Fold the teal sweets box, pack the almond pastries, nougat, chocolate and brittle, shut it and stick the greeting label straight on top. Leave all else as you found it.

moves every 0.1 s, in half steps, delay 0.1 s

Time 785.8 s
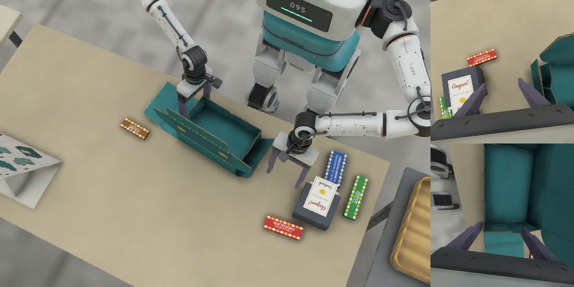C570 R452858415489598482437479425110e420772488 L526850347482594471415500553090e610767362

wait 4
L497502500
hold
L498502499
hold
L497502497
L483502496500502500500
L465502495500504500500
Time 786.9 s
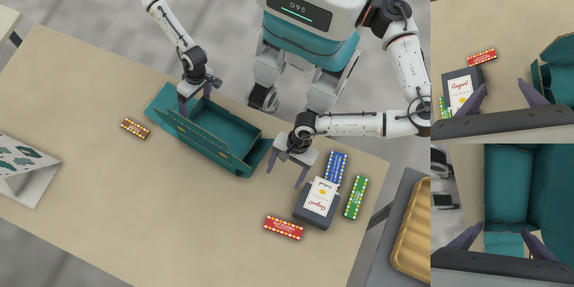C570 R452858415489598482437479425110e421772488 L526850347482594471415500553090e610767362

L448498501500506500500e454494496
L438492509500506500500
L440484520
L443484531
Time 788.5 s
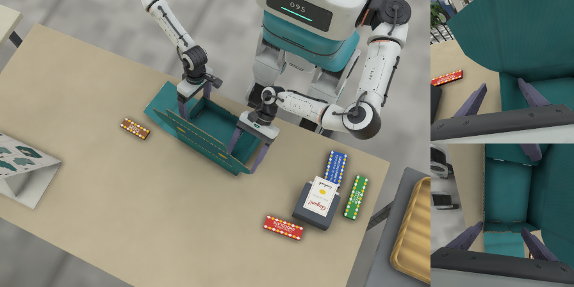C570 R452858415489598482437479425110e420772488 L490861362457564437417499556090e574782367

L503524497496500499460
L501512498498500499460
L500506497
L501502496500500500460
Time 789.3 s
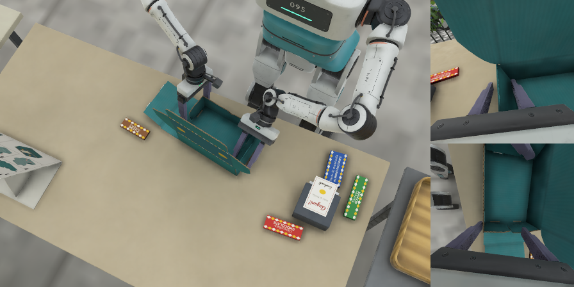C570 R452858415489598482437479425110e421772488 L490866363454562436418499557051e573787368

L507502488498496499475
hold
hold
R500526513511502493500
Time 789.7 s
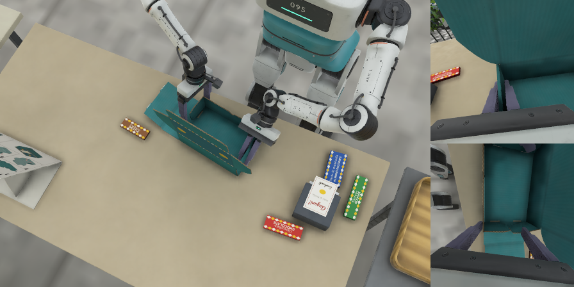C570 R452858414490598482437479425111e421772488 L491866362455562435418499557014e573787368

L498502496500500500495
hold
hold
L497514497
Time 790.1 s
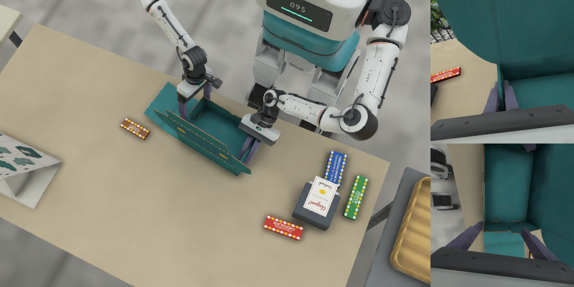C570 R452858414490598481437479425111e421772488 L491866362455562435417500556012e573787368

L497526497
L498534499
L498546499e490520510
L497556500
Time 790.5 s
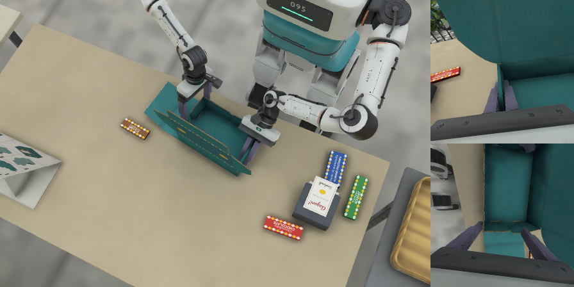C570 R452858414490598481437479425110e421772488 L491867362455561435417499556011e573788368

L497560500500502500496
L497554497
L494548495491502505504
hold
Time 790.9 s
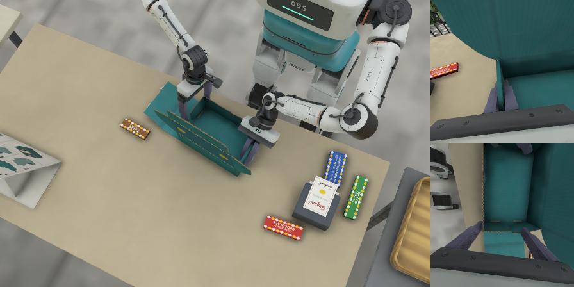C570 R452858414490598481437479425111e421772487 L491870362458566438417499556012e573787368

L492544494488502508492
L492544494487502507497
hold
L492544494487502507497
L492544494487502507510
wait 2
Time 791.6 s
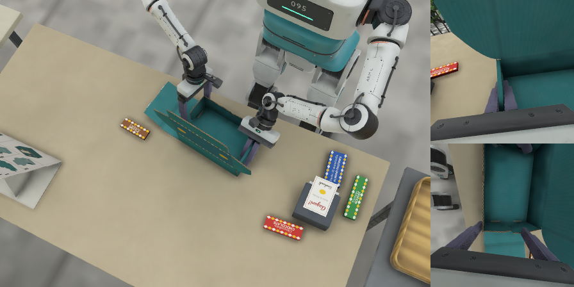C570 R452858414490598482437479425111e421772488 L492870362458567438417500556009e573788368

hold
L494540492
L495530491484496507490
L495520491482496506487
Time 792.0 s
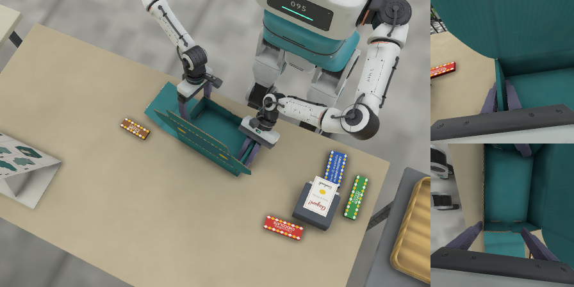C570 R452858414490598482437479425111e421772488 L491871363456567441419498558019e574787367

L495510491
L494504492
L488504498
hold
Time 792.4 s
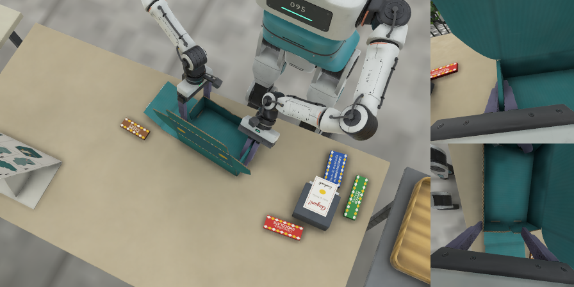C570 R452858415490598482437479425110e420772488 L491870362457566438417500556009e573788368

L491504498489500507497
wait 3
L491504498489500507504
hold
L491510498
L491518498e484516510
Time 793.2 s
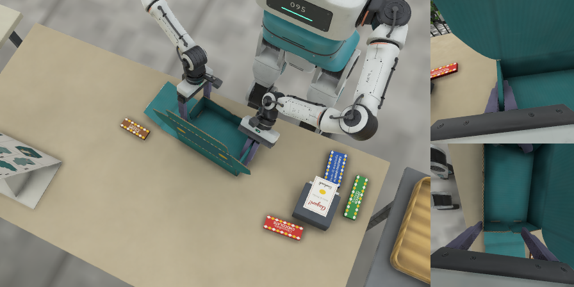C570 R452858415489598482437479425110e420772488 L491869362457565438418499557013e574788368

L497532497e484524513
L497542497490500502497e486534514
L497544497490498502496
hold
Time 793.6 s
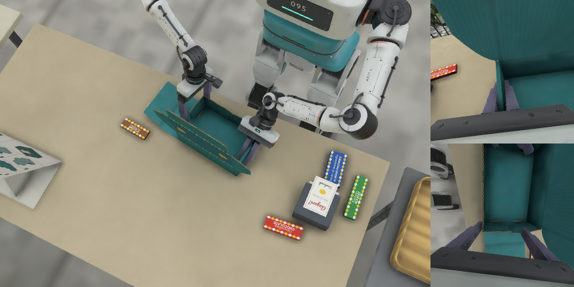C570 R452858415489598482437479425111e421772488 L490870362456565438418499557014e573787368

L497540497491498505500
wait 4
L498530496
L499520494
L501510493
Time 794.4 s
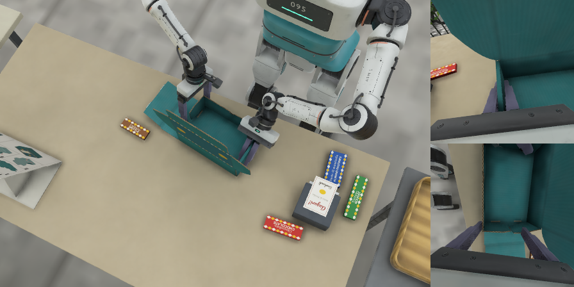C570 R452858415489598482437479425111e421772488 L491870362457566438418499557013e573787368

L502500491488500506494
L501500493488500506494
L499504494491500505495
L500506497493500505495
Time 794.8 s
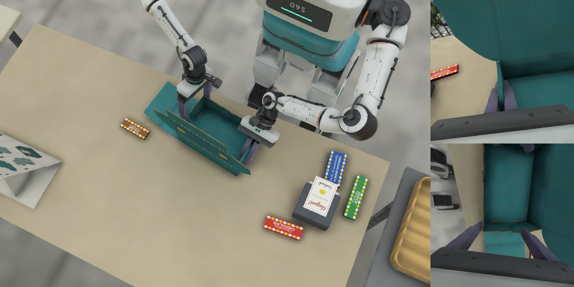C570 R452858415490598482437479425111e420772488 L491869362457565437418500557009e573787368

L501506496492500504495
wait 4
L501506496
hold
hold
L501516496
L502528494
L502538494e495526509
L504548493492500504506e490530512
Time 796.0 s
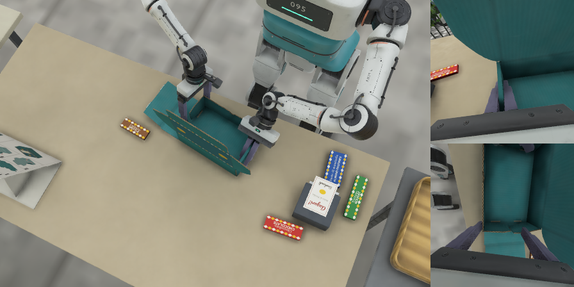C570 R452858415489598482437479425111e421772488 L491869362457565437418500557009e574788368

L505550494
hold
L505550494
hold
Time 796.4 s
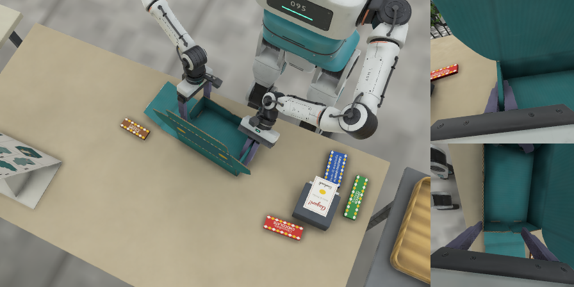C570 R452858415490598482437479425111e421772488 L491869362457565437418500557009e573787368

hold
L510544488
L515544484491500505510
hold
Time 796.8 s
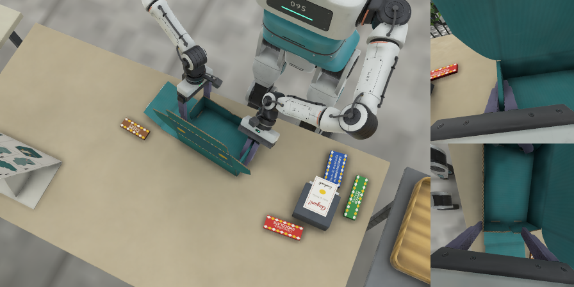C570 R452858415490598482437479425111e421772488 L491870362457566438418499557018e573787368

L515538481
hold
hold
L512538482487500507490
hold
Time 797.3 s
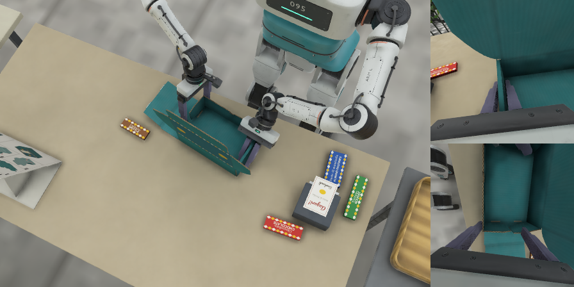C570 R452858415490598482437479425111e420772488 L491870362458567439417500556019e573787368

L512536482
L512536482
hold
hold
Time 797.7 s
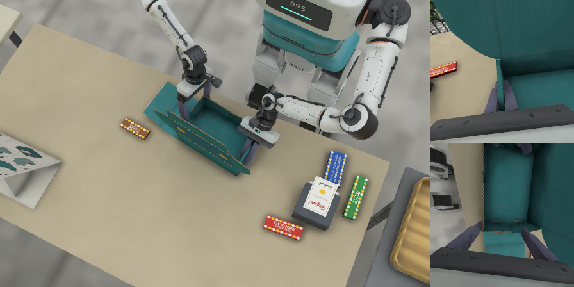C570 R452858415490598482437479425111e421772488 L491870363458567439418499557010e573787368

L514536480485500509500
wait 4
L515542481
L516546480
L516550480
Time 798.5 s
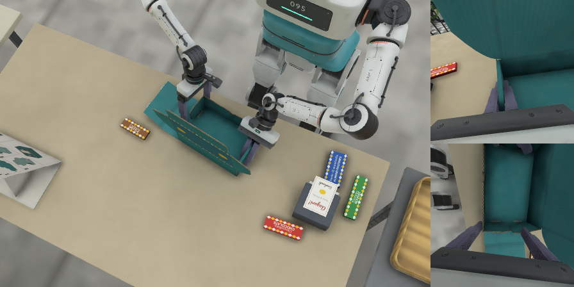C570 R452858415490598482437479425111e421772488 L491870362457567439418499557010e574787368

L516552480
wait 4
L516546480
L516540480
L515538481
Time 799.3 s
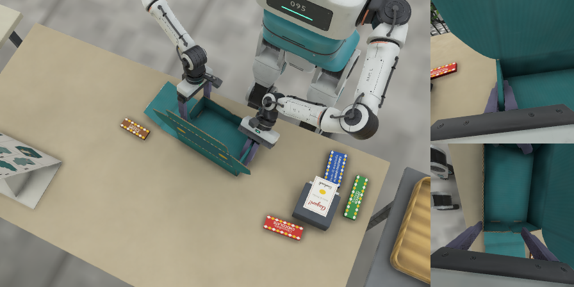C570 R452858415490598482437479425111e421772488 L491870362457567439418499557010e574788368

hold
hold
R499526507511498493500
R501528506512494494500
R505528504512488494500
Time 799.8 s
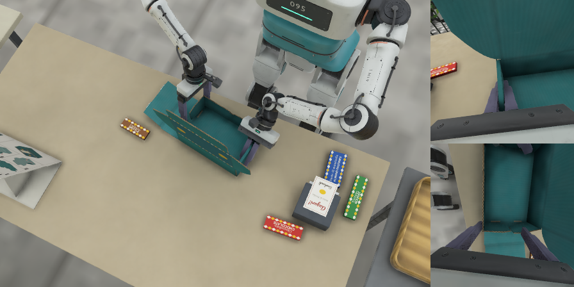C570 R452858415490598481437479425111e420772488 L491870362457567439418499557010e574788368

R507530501511482493500
R508530499511480493500
R507530498511482493500
R506528499512484494500
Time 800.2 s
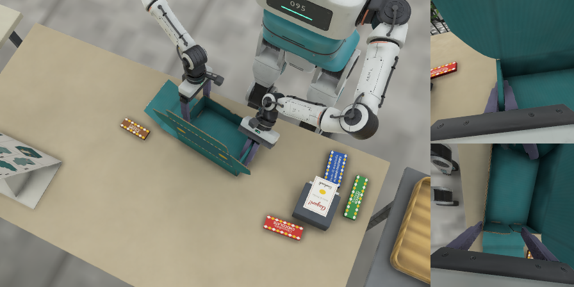C570 R453858414491598481446479419109e421772488 L491870362457567439418499557010e574788368

R504528501512488494500
hold
R500528503
hold
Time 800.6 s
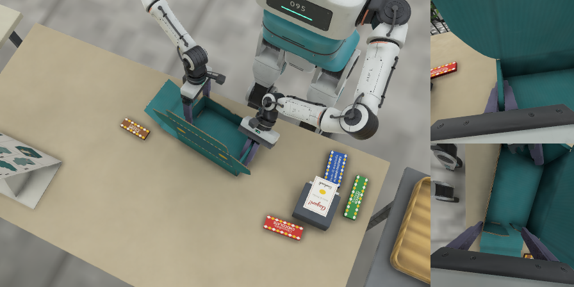C570 R454858414492598480453479414109e421772487 L491870362457567439418499557010e574788368

hold
R500514503511498493504 L512536482485500509500
R499500504 L510534482482500509500
R496484505509500495500e500484497 L508534484
R491472505508504496500 L505534484481500510500
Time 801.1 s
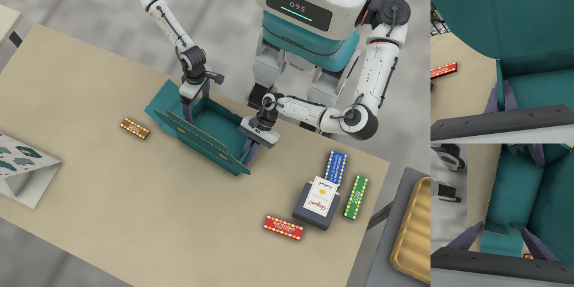C570 R454857414494598483453482414109e421772487 L491870362457566439418499557010e574788368

R471480510504510501500
R453498516502514504460
R450514511502512504460
R459524500502508501460
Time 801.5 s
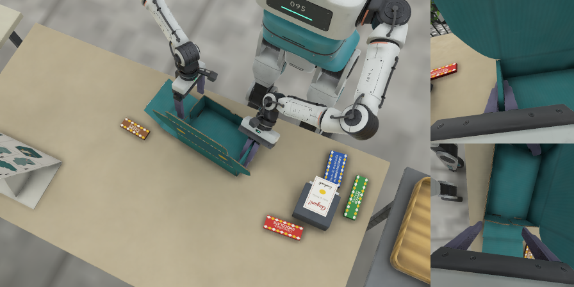C570 R447853418491598485447483417113e420769491 L491870362456566438418499557010e574788368

R469534488502506501460
R481538479500502500466
R497532472
R510522472
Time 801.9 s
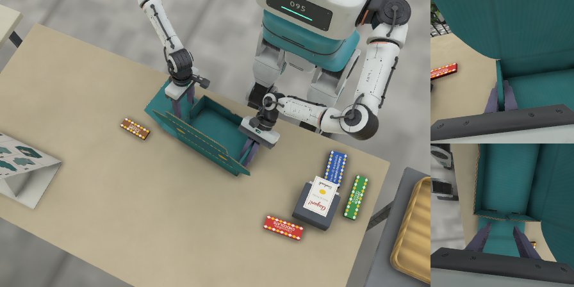C570 R442860415490599486444483419053e420771491 L491870362456566438418499557010e574788368

R523512472
R529506474e507498467
R526504477
R522502479
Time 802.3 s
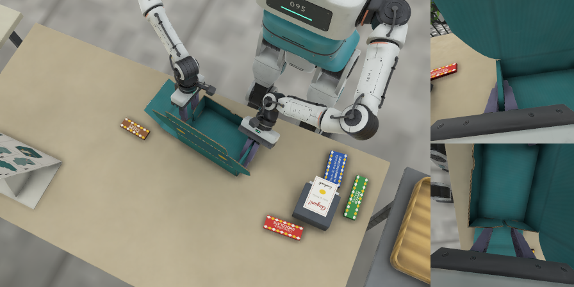C570 R447862410490598485444482419050e421773484 L491870362456566438418499557010e574788368

R513502487
R505504494
hold
hold
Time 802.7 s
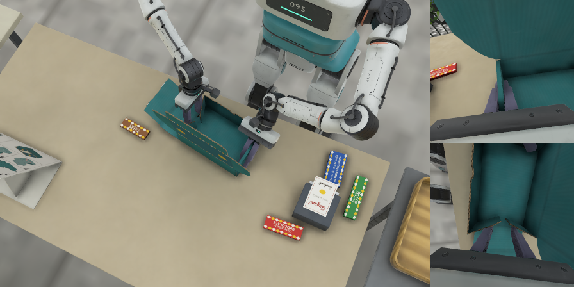C570 R450862408490598485444482419050e422773481 L491870362456566438418499557010e574788368

hold
hold
R498504496
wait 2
R497486497 L506532487
R494466498500502500540 L504528488
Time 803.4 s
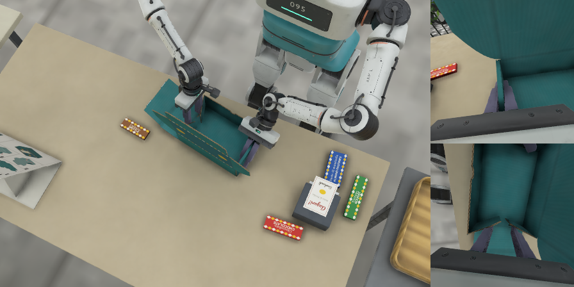C570 R450862408490598485444482419050e422773481 L491870362456566438418499557010e574788368

R488446506500508497500 L504524488e488524511
R482436516501518493500 L502520488484498510496e488524511
R468442533500540482500 L503520490e494530511
R456458547497564472500
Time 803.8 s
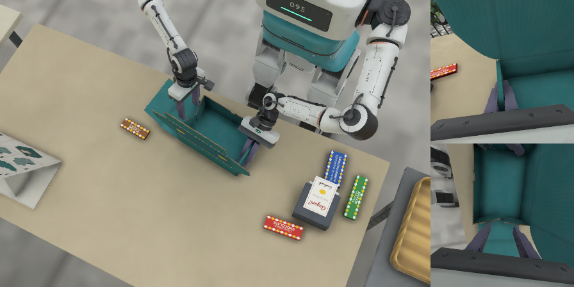C570 R447849411493599485435484426073e421768486 L491870362456565438418499557010e574787368

R446470557498580465500 L503522490485498506500
R442478556500588459500
R439494546505586453500 L503522490487498507504
R437510533509580448500e504510549
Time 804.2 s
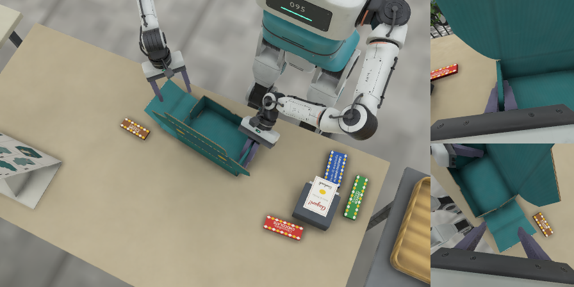C570 R435842423512598482403508478090e419768507 L491870362456565438418500557009e573787368

R434520524510578446500e503510531
R436524518510574446500e501514514
R449530512506560448500
R469534503499544453500
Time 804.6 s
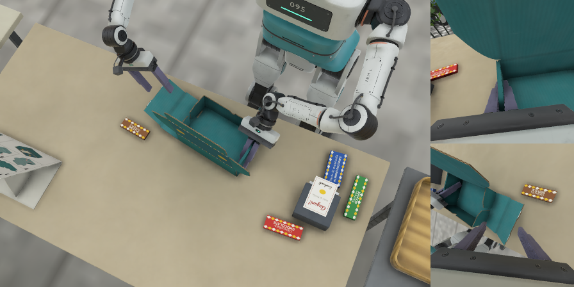C570 R421846429539588474418547534090e420771515 L491870362456565438418499557009e573787368

R501544486489524460500
R532552470482508468500
R550550464486502479500
R556542460492500488500
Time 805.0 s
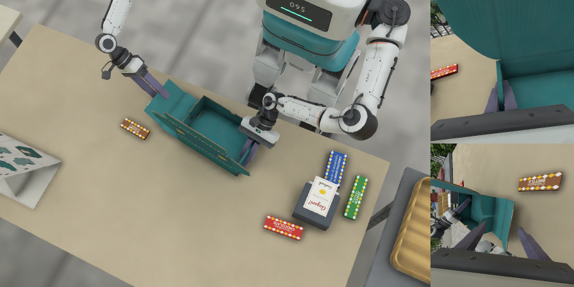C570 R424856426558571460441570540090e420778512 L491870362456565437418499557009e573787368

R557532459
R552524462497500497500e500508482
R541512469500500500500
R529504477
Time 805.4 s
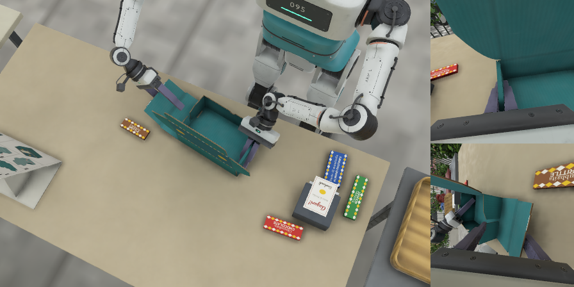C570 R435862418561567458445574538090e420783507 L491870362457565437418499557009e573787368

R516502487
R505500494503500503500
R505492494507500511500 L502522491
R513486490515500520500
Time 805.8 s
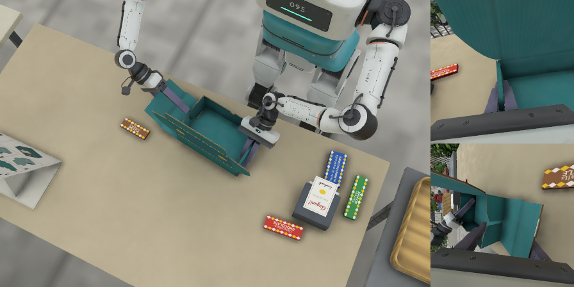C570 R439862415559570460442572539090e420782506 L491870362457565437418500557009e573787368

R520482485520500529500
R525480479522500533500
R531470474518500525500
R537466471513500516500e497462459
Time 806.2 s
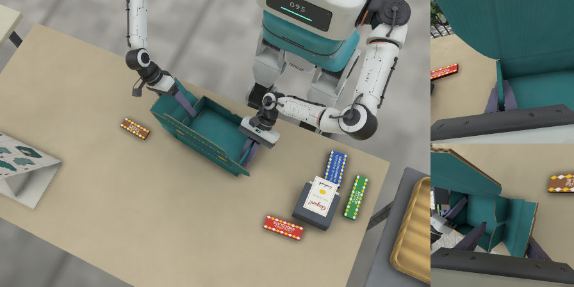C570 R444857412542586471429551548090e419775503 L491869362457565437417499557009e573787368

R544478469510500513500e501472454
R545492467510500513500e505482447
R538504472510500513500e507486444
R528508479508500512500e508486452
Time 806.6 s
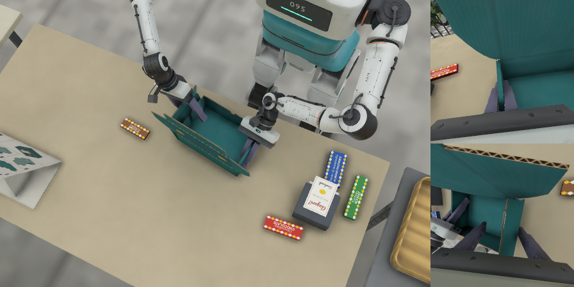C570 R453852405532592478424539552090e420769492 L491869362457565437417500556009e573787368

R514506489505500507500e505494475
R503502497e501498496
R488494506500500500500e499492507
R475482515503500503500e498486519
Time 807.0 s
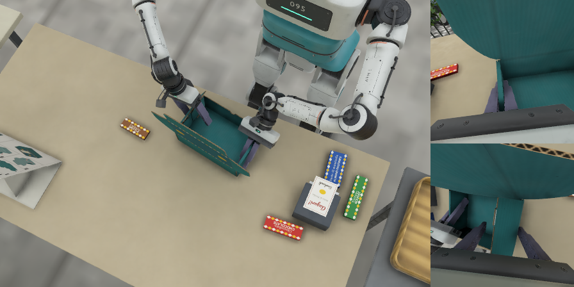C570 R455853404527594481422534553090e421767486 L491870362457565437418499557009e573787368

R460456524506500508500
R449432531510500513500
R449418531513500516500 L502522491487500507500
R456418529515500517500
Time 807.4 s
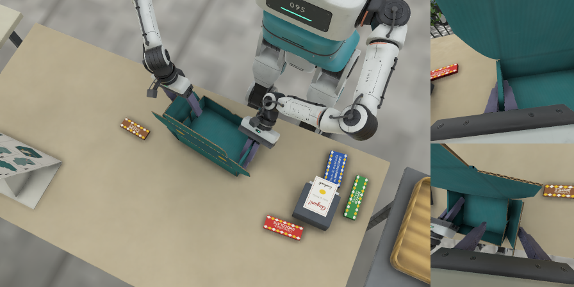C570 R446841410520597485420525555090e420762491 L491869362457565437418499557009e573787368

R466436519511500514500
R477460512508500509500
R488482506
hold
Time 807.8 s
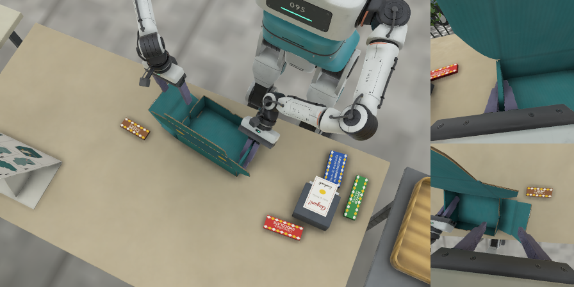C570 R440828414511599492419514556090e421756493 L491869362456565437418499557009e574787368

hold
hold
R482504503497500503500e500496510
R460506508495500509500e497500526
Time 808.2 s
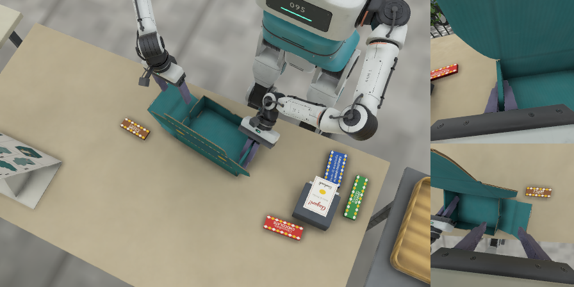C570 R440828414511599492418514556090e421755493 L491869362456565437418499557009e573787368

R431508516490500515500e496506543
R407512522486500520500e496512562
R386512529483502525500
R377512531483502527500
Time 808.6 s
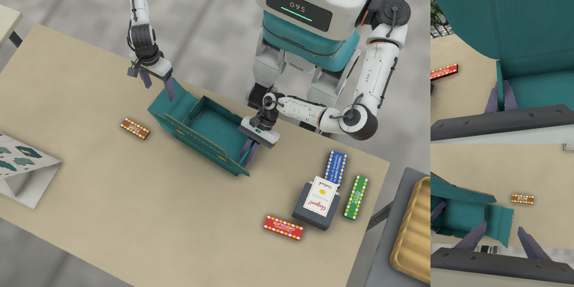C570 R423830419499599483417508555090e420756503 L491869362456565437418499557009e573787368

R389518528484502526500
R413528522486502520500
R447552511493502512500
R475576503
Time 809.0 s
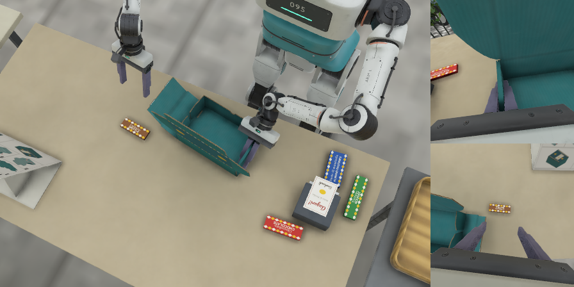C570 R401835425482594472417501556090e421762517 L491869362456565437418499557009e573787368

R491588498500500503500e497510487
R502586494
R521560484
R540538473
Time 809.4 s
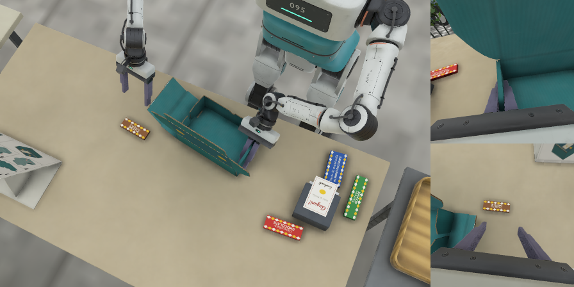C570 R401853425481594472417500556090e421766515 L491869362456565437418499557009e574788368

R550516464
R556506460
R556502460
R554504462
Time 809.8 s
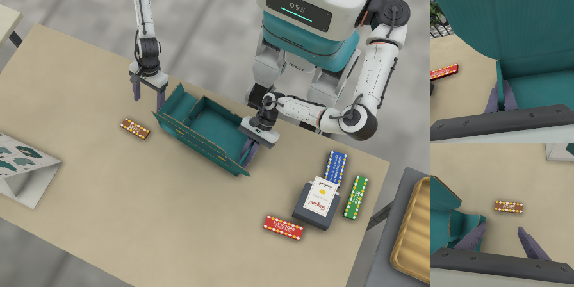C570 R411855417480594472417500556089e420766507 L491869362457565437418500557009e573788368

R554504462e499494453
R553502463e501492454
R547496468e503492458
R541490472e504490467
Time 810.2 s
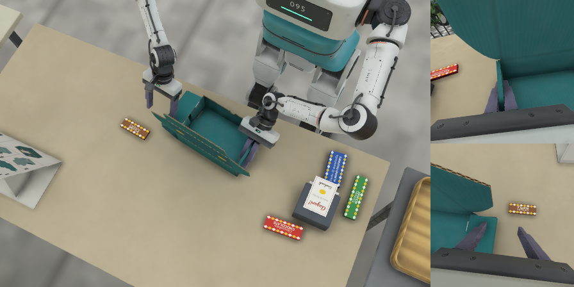C570 R423855410480594472418499557089e419765497 L491869362457565437418500557009e573787368

R537478473498498499500
R532468477499500502500
R531468474491500508500
R541484466481500513500
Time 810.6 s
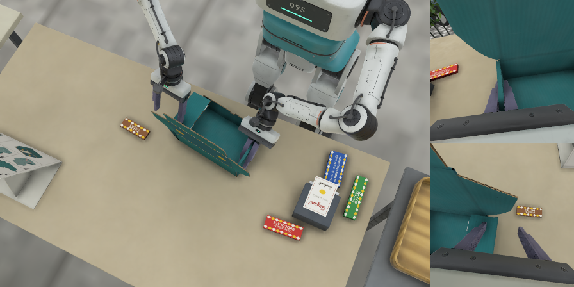C570 R430848405479593470418500557090e420762492 L491869362457565437418500557009e573787368

R539514465472500521500
R532534467464500525500
R522546476463498524500
R510552485467498522500e504566485
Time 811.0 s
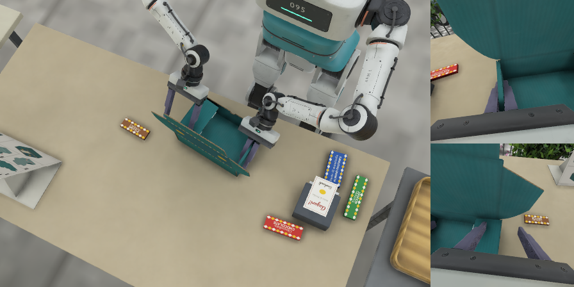C570 R439851398465579449418500557090e421767487 L491869362457565437418500557009e573787368

R502556491475500515500e507560485
R496558499483500512500e507550488
R487566510495502509500
R486576514505502507460
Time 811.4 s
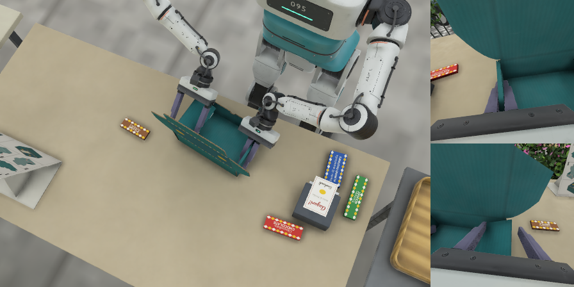C570 R441857394458560432417505555090e422779485 L491869362457565437418500557009e573787368

R483570515512502507460
R492520501508500506460
R494502501506502502460
R493502499503502503460
